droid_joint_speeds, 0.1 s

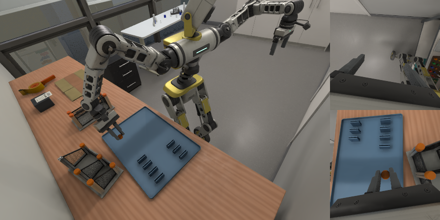R joints -11 134 -94 107 -129 -56 25, 116 -562 942, 47 17 -87, 34 -94 0, 24. L joints 39 103 -24 116 106 -99 21, 300 431 1069, 0 0 -100, 0 -100 0, 110. Torso joints 417. Base. Camera 676 -583 1551, -63 34 -70, 58 80 -13

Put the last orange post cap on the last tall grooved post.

[-0.06, -0.19, -0.21, -0.62, 0.26, -0.25, 0.70, 1.00, 0.00, 0.00, 0.00, 0.00, 0.00, 0.00, 0.00, 0.00, 0.000, 0.000, 0.000, 0.00]
